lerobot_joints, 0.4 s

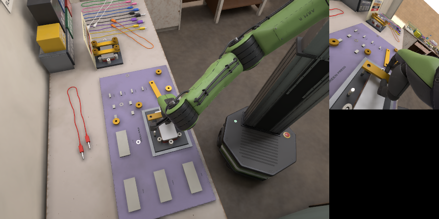R joints 29 41 53 -109 118, 389 -595 65, -3 -3 -100, -83 -55 5, 8, tips 18 31 106, 18 64 108, 7 44 63, -10 42 56. Torso joints 804. Base. Camera 739 -486 728, -49 -15 -86, -30 95 1
{"j1.pos": 28.9, "j2.pos": 40.6, "j3.pos": 52.5, "j4.pos": -109.0, "j5.pos": 117.6, "grip.pos": 8, "thumb_x.pos": 17.7, "thumb_y.pos": 31.1, "thumb_z.pos": 105.9, "index_x.pos": 17.6, "index_y.pos": 64.1, "index_z.pos": 107.8, "middle_x.pos": 6.7, "middle_y.pos": 44.4, "middle_z.pos": 63.1, "ring_x.pos": -10.0, "ring_y.pos": 42.2, "ring_z.pos": 55.6, "t1.pos": 803.8, "forward.pos": 0.0, "left.pos": 0.0, "turn_left.pos": 0.0}

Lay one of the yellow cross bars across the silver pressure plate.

{"j1.pos": 29.7, "j2.pos": 40.4, "j3.pos": 50.9, "j4.pos": -108.5, "j5.pos": 117.8, "grip.pos": 0, "thumb_x.pos": 18.0, "thumb_y.pos": 37.0, "thumb_z.pos": 103.6, "index_x.pos": 18.4, "index_y.pos": 58.4, "index_z.pos": 104.7, "middle_x.pos": 6.7, "middle_y.pos": 44.5, "middle_z.pos": 63.2, "ring_x.pos": -10.0, "ring_y.pos": 42.3, "ring_z.pos": 55.5, "t1.pos": 803.8, "forward.pos": 0.0, "left.pos": 0.0, "turn_left.pos": 0.0}
